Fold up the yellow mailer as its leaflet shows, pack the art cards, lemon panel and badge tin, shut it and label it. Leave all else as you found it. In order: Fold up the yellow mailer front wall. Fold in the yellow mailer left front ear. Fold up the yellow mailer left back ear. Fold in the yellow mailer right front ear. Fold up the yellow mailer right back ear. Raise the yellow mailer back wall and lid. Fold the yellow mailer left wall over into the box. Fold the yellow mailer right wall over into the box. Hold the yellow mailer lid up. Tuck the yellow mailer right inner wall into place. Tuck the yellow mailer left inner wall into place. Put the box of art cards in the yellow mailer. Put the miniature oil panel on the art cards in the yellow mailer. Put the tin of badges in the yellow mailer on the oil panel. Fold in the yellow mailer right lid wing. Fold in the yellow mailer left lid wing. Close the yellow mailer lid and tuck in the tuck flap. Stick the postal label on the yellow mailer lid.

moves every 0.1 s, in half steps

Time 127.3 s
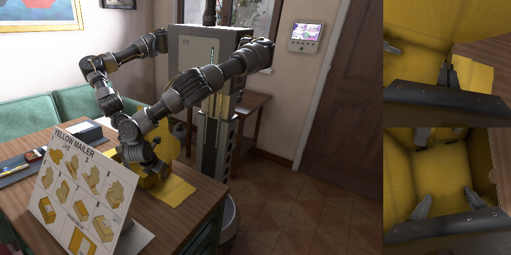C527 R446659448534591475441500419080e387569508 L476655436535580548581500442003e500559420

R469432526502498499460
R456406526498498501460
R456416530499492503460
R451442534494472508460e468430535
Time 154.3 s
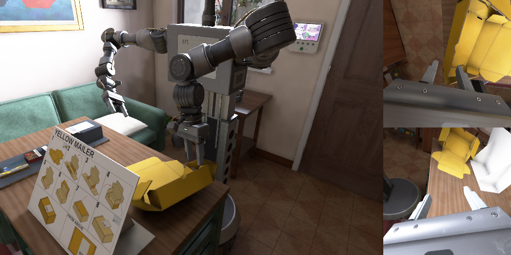C527 R415624514553547429455445430079e380547609 L505612399514598484438521576044e546513396

R622514534459488487496
R592510527471490489500
R546508516485494493496
hold
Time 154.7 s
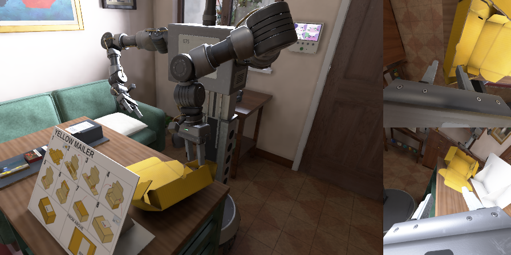C527 R430626518559531426455436438071e380552607 L506612399513598484438521576044e546513396

R498504501500500500496
hold
R502500499500500500496
hold
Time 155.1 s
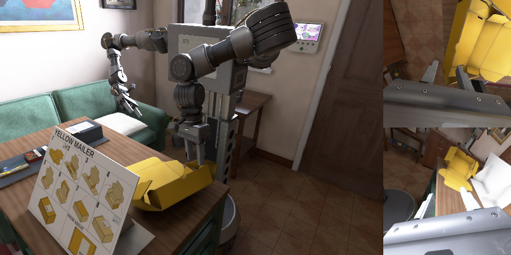C527 R430626518559531425455436438063e380552607 L506612399513598484438521576044e546513396

R500502500500500500496 L500502500
R500502500 L502502499
R503500501500500500496
hold
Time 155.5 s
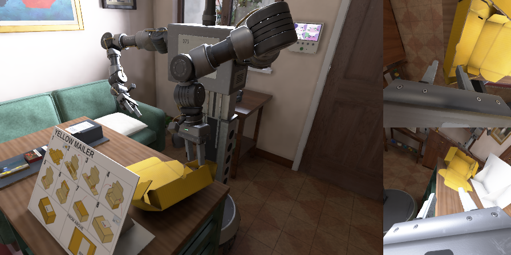C527 R430625518559531426455436438055e380552607 L506612399513598484438521576044e546513396

R500502500500500500496
hold
R500504500500500500496
hold
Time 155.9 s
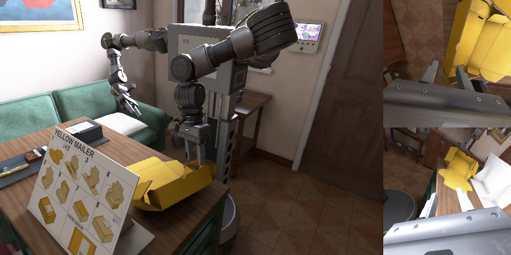C527 R430625518559531426455436438047e380552607 L506612399513598484438521576044e546513396

R500502500500500500496
hold
R500502500500500500496
hold
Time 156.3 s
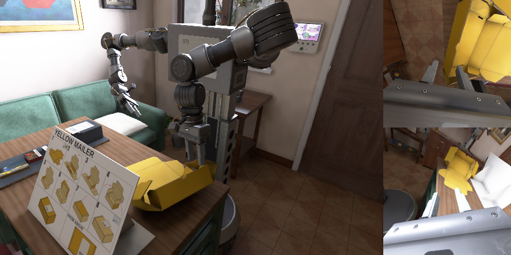C527 R430625518559531426455436438039e380552607 L506612399513598484438521576044e546513396

R500502500500500500496
hold
R500502500500500500496 L499508503500500500496
L496532506
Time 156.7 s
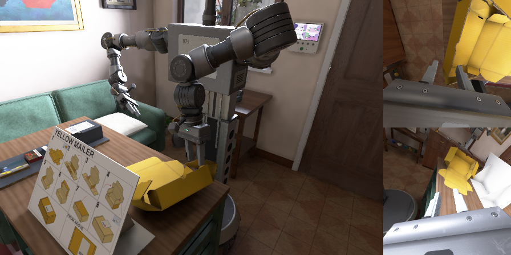C527 R430625518559531426455436438031e380552607 L506613400513598484438521576044e546514396

L493554509
L493560505500500500496
L497554499500500500496
L505548496500500500496
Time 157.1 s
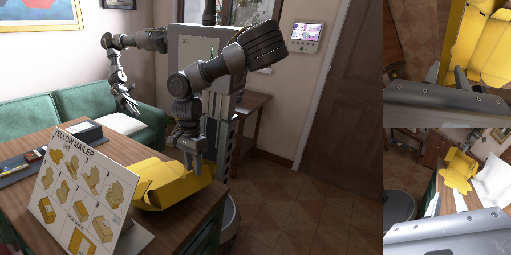C527 R430625518559531426455436438031e380552607 L505625400514598485438521576033e542522395

L507542495500500500496
L505526496500500500496
L501510497498500501496
L500502500498500501496
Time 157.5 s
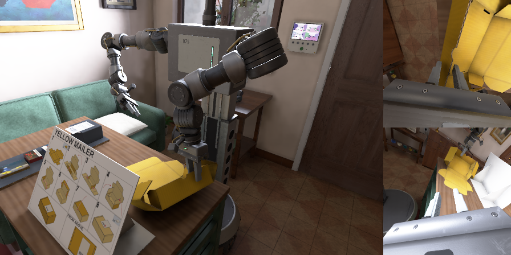C527 R430625518559531426455436438031e380552607 L506629400514598484438521576028e542527394

L499500503500500500496
L500500500500500500496
L500502500500500500496
L500502500500500500496
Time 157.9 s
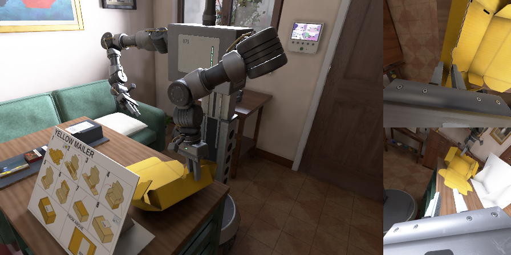C527 R430625518559531426455436438031e380552607 L506629400514598484438521576017e542527394

L500502500500500500496
L500502500500500500496
L500502500500500500496
L500502500500500500496
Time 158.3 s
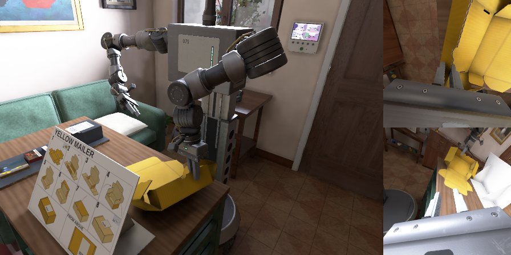C527 R430625518559531426455436438031e380552607 L506629400514598484438521576009e542527394

hold
L500502500500500500497
hold
L500502500500500500497
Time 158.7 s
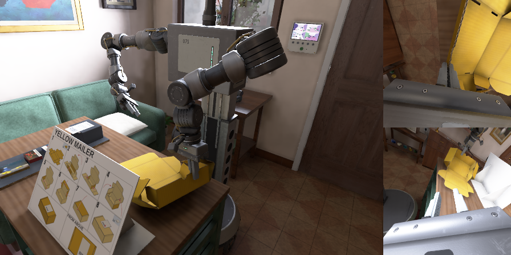C527 R430625518559531426455436438031e380552607 L506629400514598484438521576003e542527394

hold
hold
L500502500500500500506
hold
L501504502
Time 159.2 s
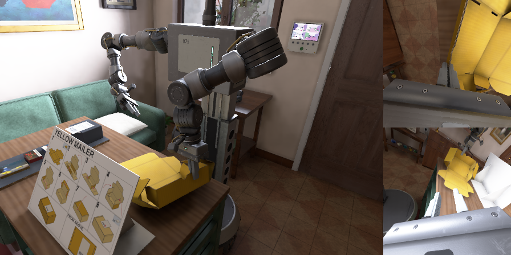C527 R430625518559531426455436438031e380552607 L506629400514598484438521576002e542527394

L500508506503500503500
L501514510506500504500
L503526509509500507500
L503536509512500509500
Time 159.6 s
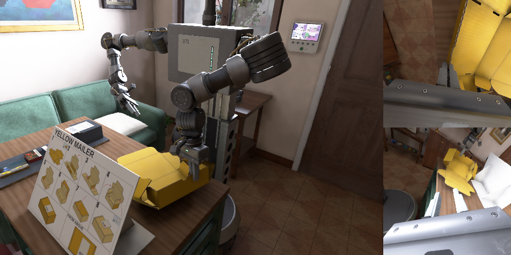C527 R430625518559531426455436438031e380552607 L506632401511599488438516577003e545529393

L503544509515500512500e546540486
L500552513515500514500e550548487
L495554517515502512500
L488552521515506512500
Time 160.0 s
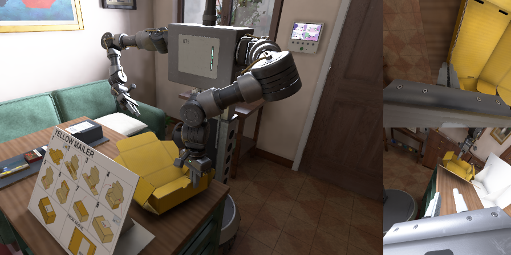C527 R430625518559531426455436438031e380552607 L505643405501600500438501578003e552539391

L479542524512514511500
L471536527509522507500
L461522527506530504500
L453510529503536501500
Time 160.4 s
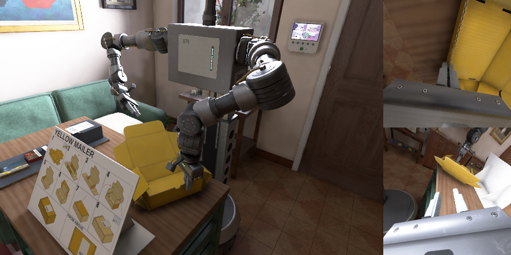C527 R430625518559531426455436438031e380552607 L499649410497600506453493588003e550546391

L447504529500542500500
L442504529500548500500
L436502524500550500500e423482523
L431502520500552500500
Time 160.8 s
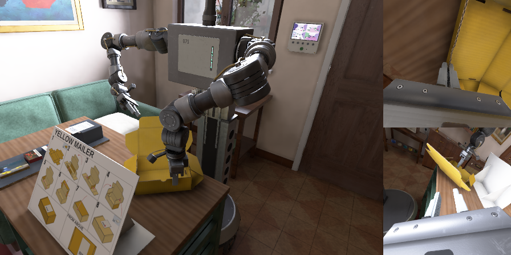C527 R430625518559531426455436438031e380552607 L486649416500600507487493599003e536545395

L423500516500552500500
L419502518500552500500
L422502519500550500500
L424502520500548500500
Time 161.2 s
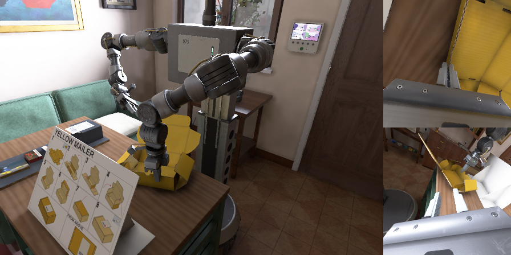C527 R430625518559531426455436438031e380552607 L469649420503600507525492597003e518544403

L427502521501546502500
L432502524499540503500e434486548
L440502523498534501500
L447502523498528501500
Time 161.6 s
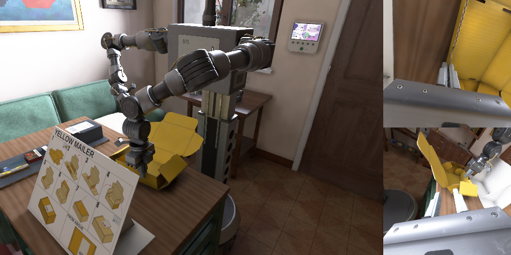C527 R430625518559531426455436438031e380552607 L455649425504600506551492586003e503544414

L457502522501520502500e466506529
L470504517501512502500e481512517
L486510507e490510508
L494514502e499504503
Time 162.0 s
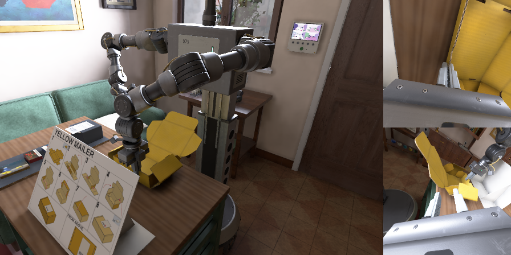C527 R430625518559531426455436438031e380552607 L450650428505600506558492581003e498547420

Le503502497
hold
L500508500500500500500
hold
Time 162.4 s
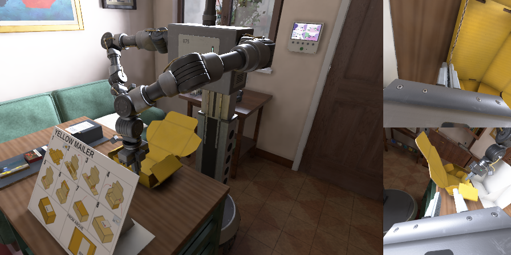C527 R430625518559531426455436438031e380552607 L450650428505600506558492581003e498547420

R505510496496498501500
R527540486482492504500
R551566476470488506495
R563564467472488505500
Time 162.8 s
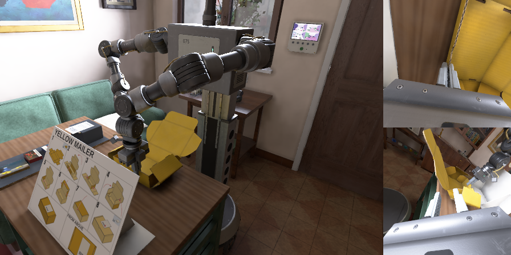C527 R438634515563522426461426445031e378561599 L450650428505600506558492581003e498547420

R567546462480492505500
R568522457490496501500e498554446
R567508455496500501496
R562502453
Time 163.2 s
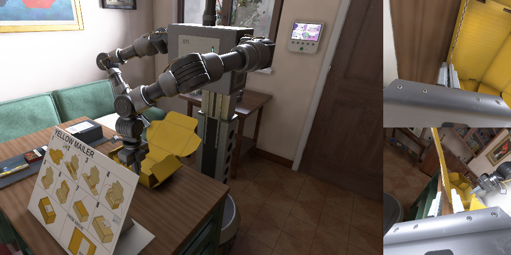C527 R450638507565518426464422450022e377576586 L450650428505600506558492581003e498547420

R558502459502500499497
R549502464
R541502471500500500496
R524502483
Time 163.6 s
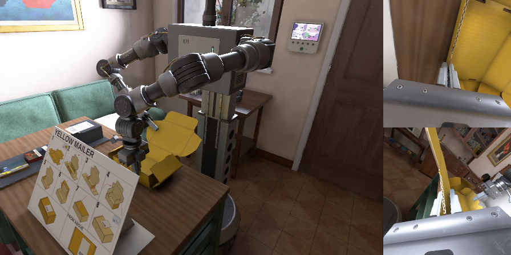C527 R462638498565518426464422450015e379584579 L450650428505600506558492581003e498547420

R507502495500500500496
hold
R498502501500500500497
hold
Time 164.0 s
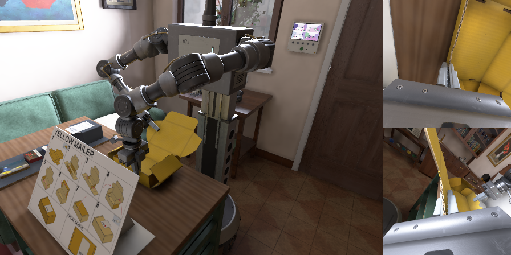C527 R462638498565518426464422449005e379584578 L450650428505600506558492581003e498547420

R500502500500500500497
hold
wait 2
R497502499502500499500
R495494493509500495506
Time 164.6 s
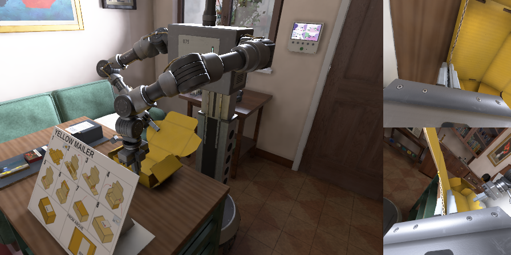C527 R462638498565518426463422449003e379584578 L450650428505600506558492581003e498547420

R489486487516500490500
R484478478524500483500
R479472471531500479500e478458485
R472470461538500474500e475452477
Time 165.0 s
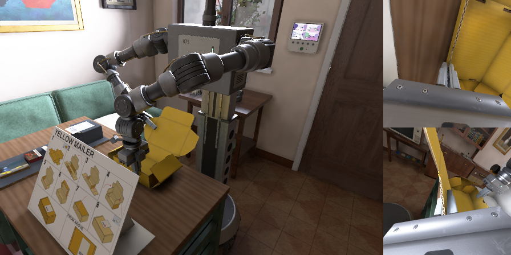C527 R459632493568523430454440435003e376578576 L450650428505600506558493581003e498547420

R467470454543500470500e476452474
R465474449543500470500e479456469
R462480447543500470500e482462462
R465488449539500472500
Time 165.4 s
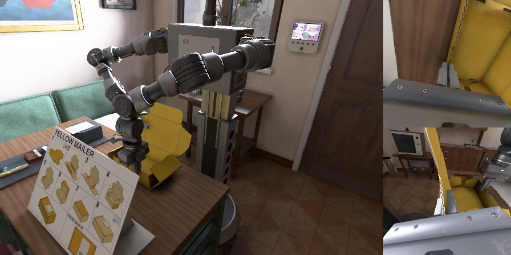C527 R452626483574528439444474421003e372570570 L450650428505600506558493581003e498547420

R469494454536502475500
R473500461529502479500
R479504469521500486500
R486506479514500491500
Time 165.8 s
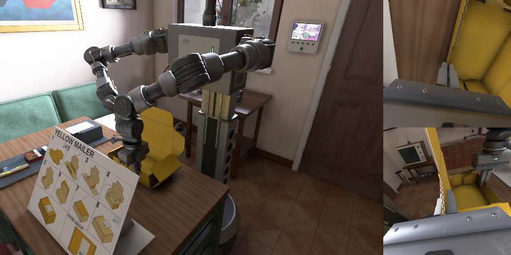C527 R447624477578529444442497418003e371567563 L450650428505600506558493581003e498547420

R491506486509500495500
hold
hold
L499508498500500500519
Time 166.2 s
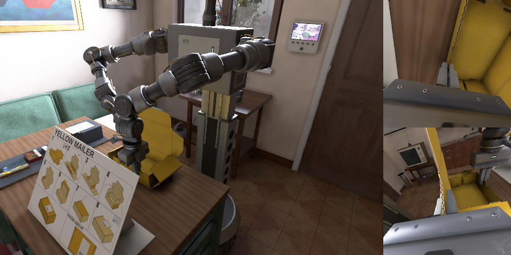C527 R446624476579529445442501418003e370567562 L450650428505600506558493581003e498547420

hold
hold
L500504500
L500502500500500500508
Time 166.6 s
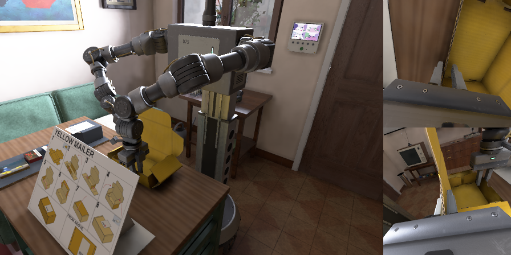C527 R446624475578529445442501418003e370567562 L450651428505600506558492581028e498548420

L502472499
L503428497500500500530
L511412494499508504500
L523428494500522511500
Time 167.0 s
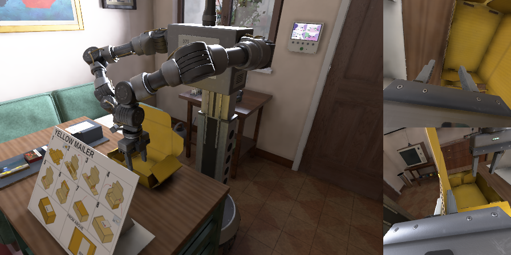C527 R446624475578529445442501418003e370567562 L451637427502600505562494579060e501539416

L542454492498538518500e568432446
L554474490496552525500
L561486491495558529500
L562490491495558529500
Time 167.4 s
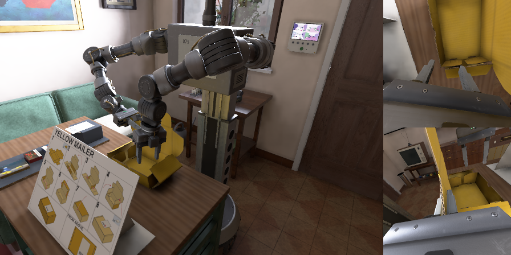C527 R446624475578529445442500418003e370567562 L463630425485599504586511550060e518529404

L561492493497558529500
L561492493497560529500
L560498496497558533500
L559508500498556537500e639538460
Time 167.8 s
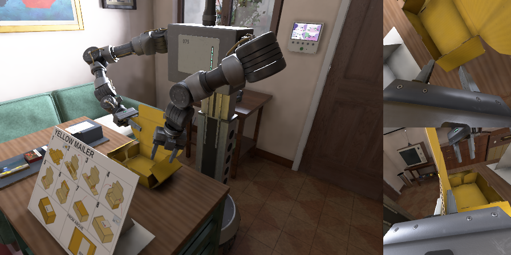C527 R446624475578529445442500418003e370567562 L476629424466593512594533510060e542529394

L558526507499552539500e646564470
Re498496501 L557538512501550544500e645578485
L557546518501550546500e644582498
L553544518502548548500e630584514
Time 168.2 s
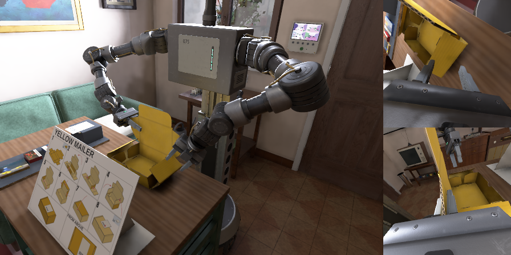C527 R446624475578529445442500418003e370567562 L488636427446579529577560478060e572545390

L546550522503544545500e600578520
L531546523504540541500e562566521
L502542529506528534500e520554514
L471536533509512525494
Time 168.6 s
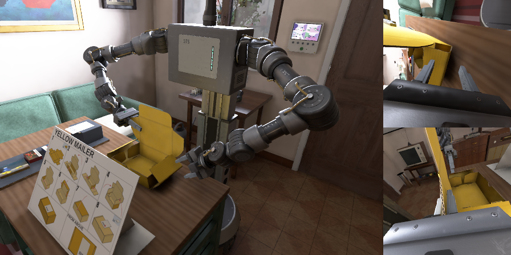C527 R446624475578529445442500418003e370567562 L492645433435561546550579466060e585561394

L457524534510504509500
L462508530511506496487
L468490524511510483500
L472480523512512475500
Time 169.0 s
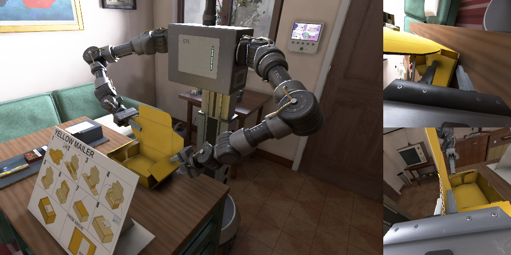C527 R446624475578529445442500418003e370567562 L485646438439559553551580469047e576565393

L474478522512516462500
L476482521511520452500
L476490517506522445500
L478500516505524441504
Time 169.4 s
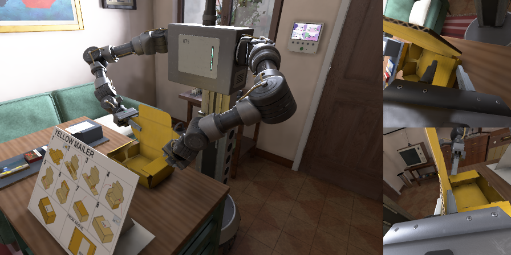C527 R446624475578529445442500418003e370567562 L480642443473571565573559465047e554556392

L481510513502524440500
L486516509501522442507
L487520507499520449500
L491526503497518456500
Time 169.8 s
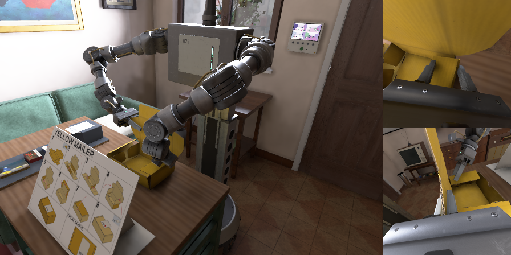C527 R446624475578529445442500418003e370567562 L477645445512574566584528453054e523551402

L494522500496512470500
hold
hold
L499504498500500500500
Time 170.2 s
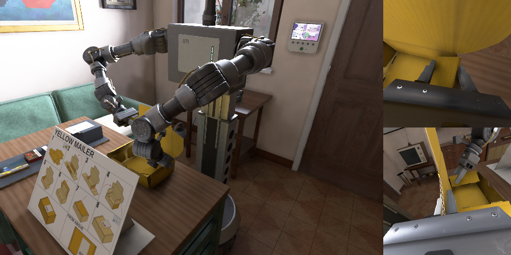C527 R446624475578529445442500418003e370567561 L476646445522573565584519450054e511552409

hold
L498504501
L495512498
L491524493500500500497
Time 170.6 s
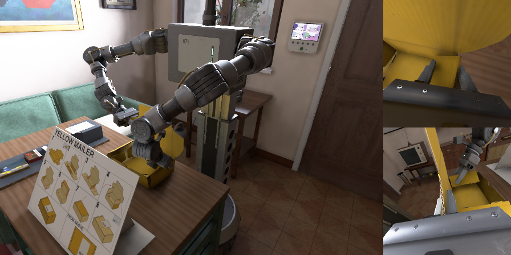C527 R446624475578529445442500418003e370567562 L476648444522573565584519450054e511552409

L491532493499500498497
L494532496496502495500
L497528499
L498522501e494512502
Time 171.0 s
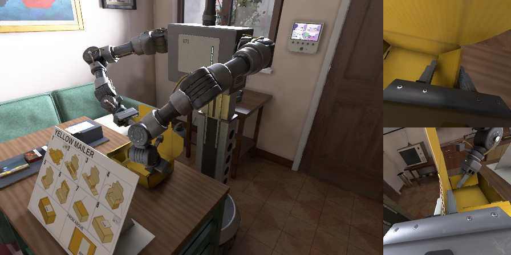C527 R446624475578529445442500418003e370567562 L475653444524574563584516449051e507557413

L500518500e501512497
L499516498500500500504e500510500
L500518500e499510503
L501522502
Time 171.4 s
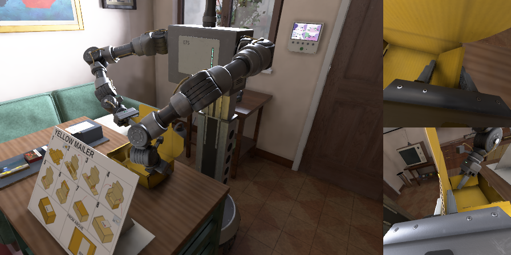C527 R446624476578529445442500418003e370568562 L474655444523575562584516449055e507559414

L501524502
L503524503
L504524505
L504522505507502495493
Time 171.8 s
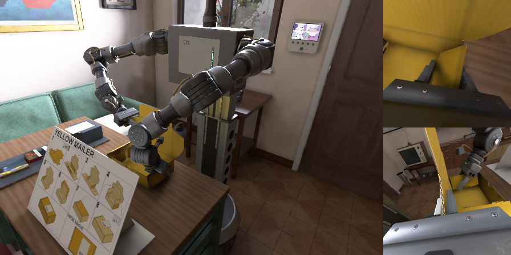C527 R446625476578529445442500418003e370568562 L474656444522577560584516448055e507560414

L507512502508502493500
L510496499507502491477
L511490496506504487500
L508492499504504486476
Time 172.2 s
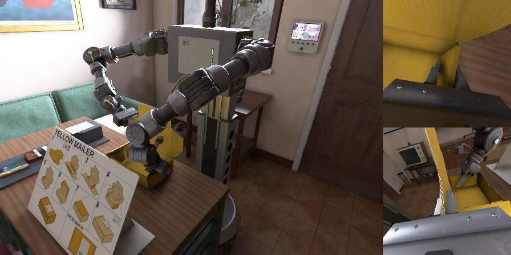C527 R445624476578529445442500418003e370567562 L476655442529577557583509446026e505558415

L513494495498504484500
L512494498497506486490e474498524
L509496497498504488493e479498520
L504498501e489498510
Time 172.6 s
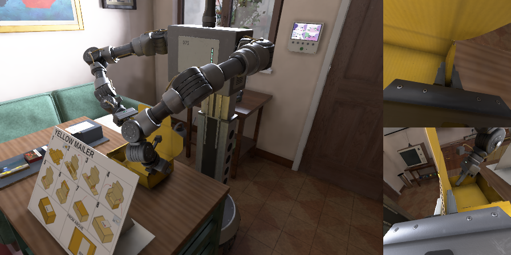C527 R446624476579528445442500418003e370568562 L478654441537576553582500443009e500558419

hold
L501500502504500499500
L501500502504500499497
hold
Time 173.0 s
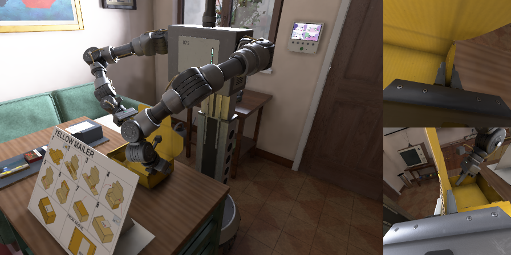C527 R446624476579528445442500418003e370568562 L479654441538576553582499443009e500558420

hold
L501506502
L501514502
L501518502e498516507
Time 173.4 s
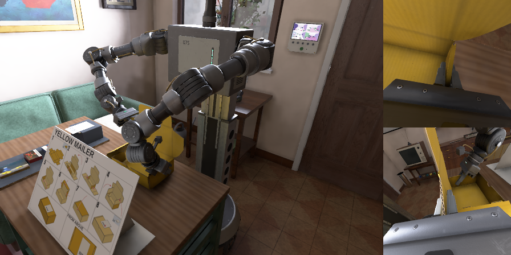C527 R446624476578529445442500418003e370567562 L479655441537576553582500443009e500559420

L503520501e497520510
L503524503
L503528503
hold
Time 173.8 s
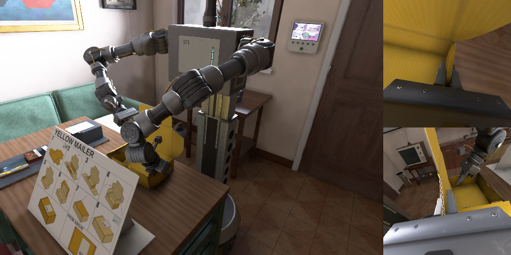C527 R446625476578529445442499418003e370567562 L479655441537576553582500443009e500561421

hold
L503530503
L504532505
L504534505
L504534505
L504534505
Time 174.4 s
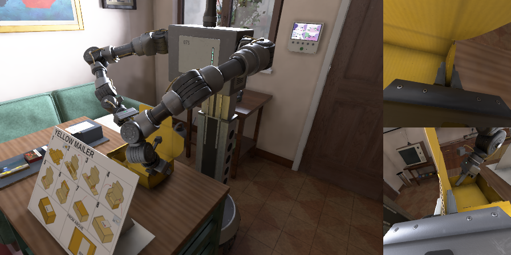C527 R446625476578529445442499418003e370568562 L479655441537576553582500443009e499561421

hold
hold
hold
hold
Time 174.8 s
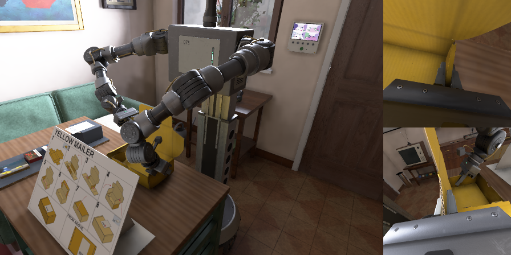C527 R446625476578529445442499418003e370568562 L479655441537576553582500443009e499561421

L504534505504500499505
hold
hold
hold
